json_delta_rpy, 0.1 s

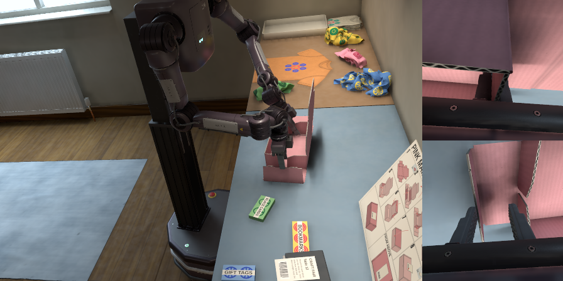R 433 -154 86, 5 7 -100, -6 100 7, 44. L 429 146 18, 48 3 -88, -7 100 -1, 3. Base. Camera 723 -1305 1022, -37 74 -56, 93 34 -16

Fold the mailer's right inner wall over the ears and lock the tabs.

{"left": {"grip": 0.00}}
